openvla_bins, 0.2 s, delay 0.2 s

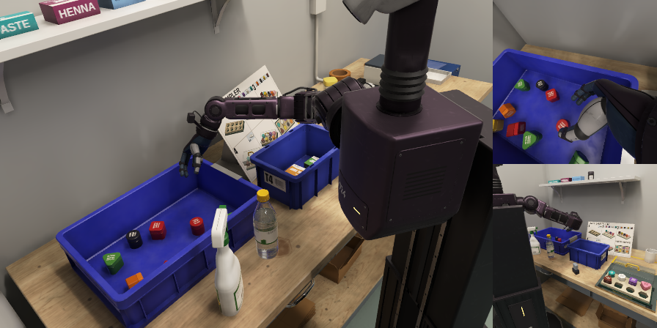R -165 23 1160, -5 98 -21, -63 13 77, 53, tips 13 6 104, 20 72 105, 5 72 106, -8 34 55, -18 33 50. Base. Camera 846, -9 -82 -57

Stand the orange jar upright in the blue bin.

102 151 96 131 139 129 169 128 128 128 128 128 128 128 128 128 128 128 128 128 128 128 128 128 128
